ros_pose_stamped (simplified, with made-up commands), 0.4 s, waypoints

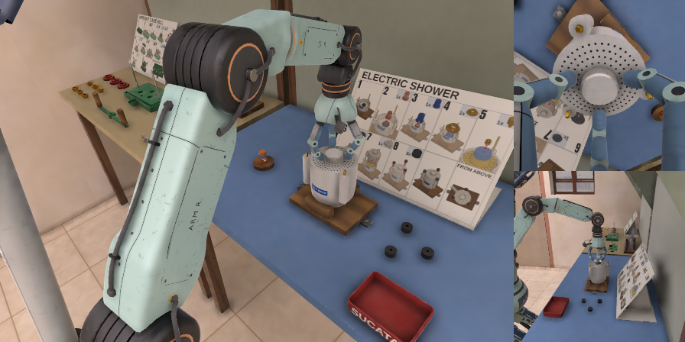R 531 20 178, 0 0 -100, -7 100 0, 56, tips 0 -36 146, 32 18 146, -31 18 147. Camera -94 -310 658, 58 55 -60, 62 -77 -11
pose: {position: {x: 0.5313, y: 0.0203, z: 0.1783}, orientation: {x: 0.035, y: -0.999, z: 0.000, w: 0.001}}
gripper: {position: 0.0560}
thumb: {thumb_x: 0.0000, thumb_y: -0.0359, thumb_z: 0.1465}
index: {index_x: 0.0315, index_y: 0.0181, index_z: 0.1463}
middle: {middle_x: -0.0310, middle_y: 0.0178, middle_z: 0.1467}

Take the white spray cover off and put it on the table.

pose: {position: {x: 0.5314, y: 0.0205, z: 0.1689}, orientation: {x: 0.036, y: -0.999, z: -0.001, w: -0.001}}
gripper: {position: 0.0537}
thumb: {thumb_x: 0.0000, thumb_y: -0.0334, thumb_z: 0.1465}
index: {index_x: 0.0296, index_y: 0.0171, index_z: 0.1462}
middle: {middle_x: -0.0291, middle_y: 0.0168, middle_z: 0.1467}
